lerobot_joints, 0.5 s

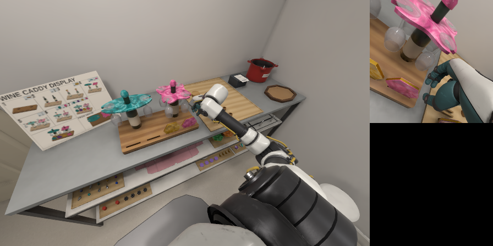R joints 7 52 118 34 -75 32, 477 -420 133, 7 -3 -100, 98 -18 7, 18, tips 15 30 124, 24 63 125, 7 64 125, -10 40 66, -22 40 59. Torso joints 323. Base. Head -35 45. Camera 83 -51 622, 54 -40 -74, -57 -82 3
{"j1.pos": 6.6, "j2.pos": 52.4, "j3.pos": 117.9, "j4.pos": 34.4, "j5.pos": -75.4, "j6.pos": 32.1, "grip.pos": 19, "thumb_x.pos": 15.3, "thumb_y.pos": 30.5, "thumb_z.pos": 124.3, "index_x.pos": 24.0, "index_y.pos": 62.9, "index_z.pos": 125.3, "middle_x.pos": 6.7, "middle_y.pos": 63.7, "middle_z.pos": 125.4, "ring_x.pos": -9.6, "ring_y.pos": 40.2, "ring_z.pos": 66.1, "little_x.pos": -21.7, "little_y.pos": 39.6, "little_z.pos": 59.1, "t1.pos": 322.6, "forward.pos": 0.0, "left.pos": 0.0, "turn_left.pos": 0.0, "pan.pos": -34.8, "tilt.pos": 44.9}

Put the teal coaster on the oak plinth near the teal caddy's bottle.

{"j1.pos": 15.2, "j2.pos": 59.5, "j3.pos": 95.9, "j4.pos": 50.1, "j5.pos": -68.1, "j6.pos": 16.1, "grip.pos": 19, "thumb_x.pos": 15.3, "thumb_y.pos": 30.6, "thumb_z.pos": 124.3, "index_x.pos": 24.0, "index_y.pos": 62.8, "index_z.pos": 125.4, "middle_x.pos": 6.8, "middle_y.pos": 64.4, "middle_z.pos": 125.4, "ring_x.pos": -9.6, "ring_y.pos": 40.2, "ring_z.pos": 66.2, "little_x.pos": -21.2, "little_y.pos": 39.5, "little_z.pos": 58.6, "t1.pos": 322.6, "forward.pos": 0.1, "left.pos": 0.1, "turn_left.pos": 0.0, "pan.pos": -34.8, "tilt.pos": 44.9}
